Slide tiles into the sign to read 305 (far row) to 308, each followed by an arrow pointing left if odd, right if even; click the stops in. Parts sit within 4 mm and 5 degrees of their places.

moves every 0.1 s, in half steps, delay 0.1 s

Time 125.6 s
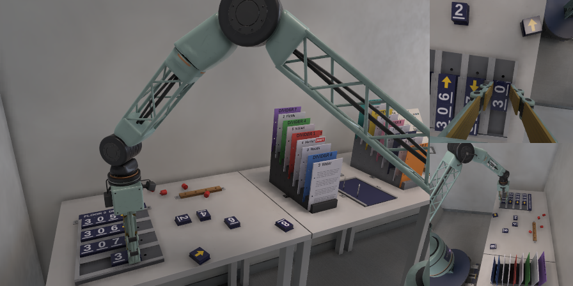C518 R438647433500600500539500408056e521482408

hold
R501498498
R504482500
R523472509
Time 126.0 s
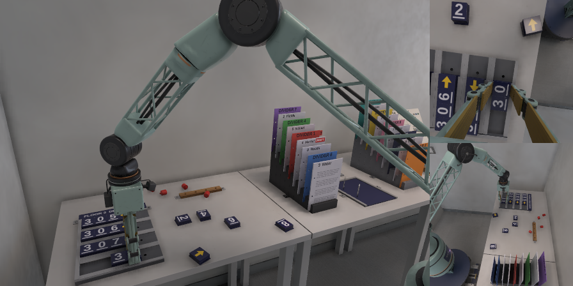C518 R438646433500600500539500408059e521482408

R553472519500498500500
R586484531500496500500
R610494541500496500500
R625496547498496499500
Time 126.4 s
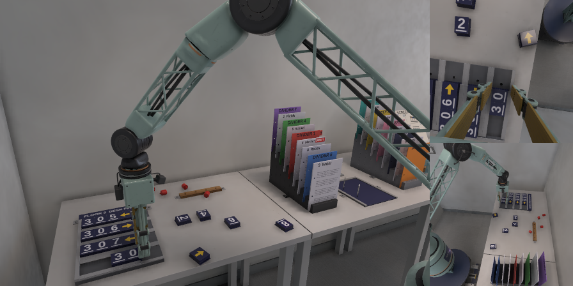C518 R450642437499600501540501409059e532472412

R630498548499496497500
R628498546500494496500
R628500546500494496500
R630500548500496496500
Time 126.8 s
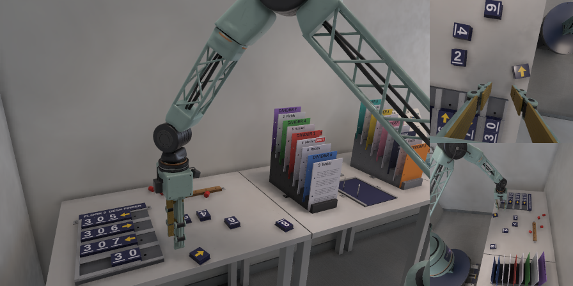C518 R476641447498600500544501410059e545462418

R630500548500496496500
R628498546500494496500
R627500548
R628500546501496494500
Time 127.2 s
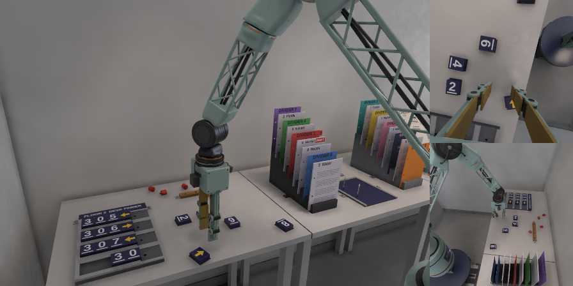C518 R503641457497600500547501412059e559455426

R628500546501496494500
R628500546501494494500
R627500548500494496500
R628500546
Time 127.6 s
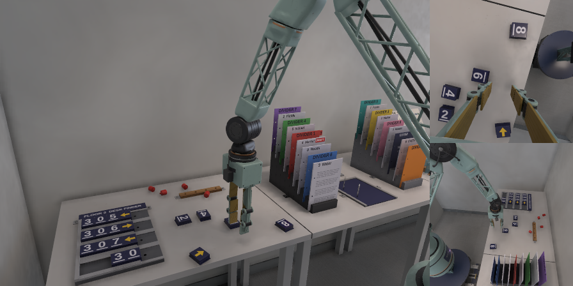C518 R525641465498600500549501413059e569452432

R630500548501496494500
R625502547501494494500
R620508544
R597516536501496494500
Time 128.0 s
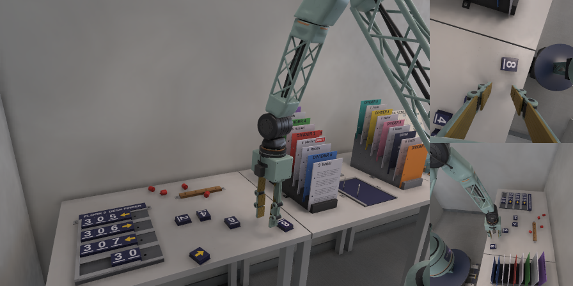C518 R552641475498600500553501415059e584448440

R565520524
R530518513
R511510504
R502504501
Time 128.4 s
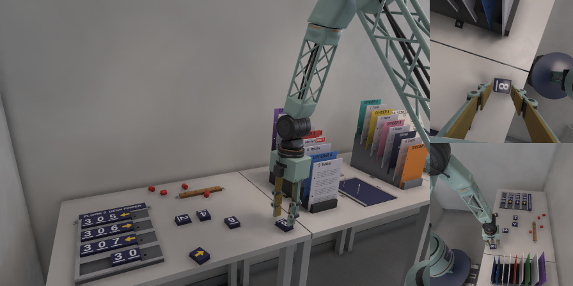C518 R566645480499600500554500416059e590449448

R500500500501500498500
hold
hold
hold
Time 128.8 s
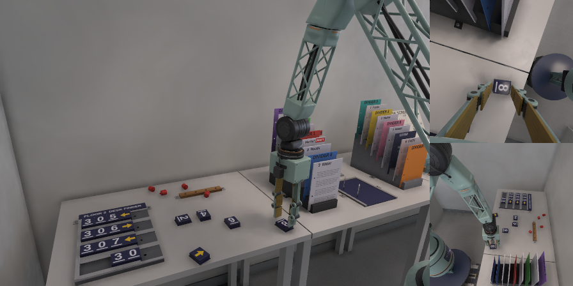C518 R566645480500600500554500416059e590449448

R500508500
R501516498
R501522498
R500520500
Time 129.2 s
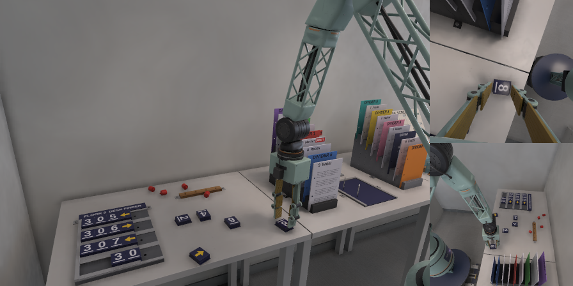C518 R566647480500600500554500416059e589451449

R499514502
hold
hold
hold
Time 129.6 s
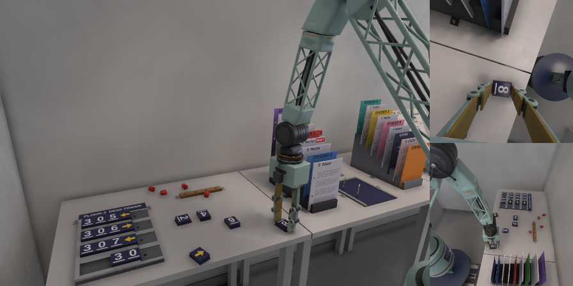C518 R566649480500600500554500416059e587452451

R500500500500500500460
R500500500500500500460
R500500500500500500460
R500500500500500500460
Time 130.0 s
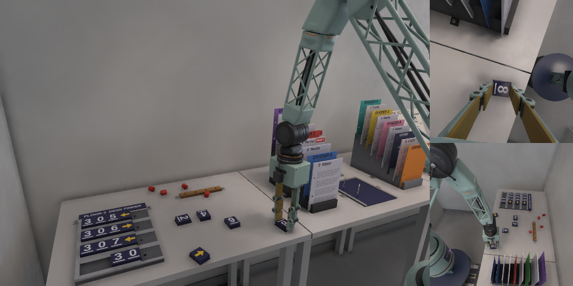C518 R566649480500600500554500416049e587452451

R500500500500502500490
R500500500500502500490
R500498500500500500490
R500486500
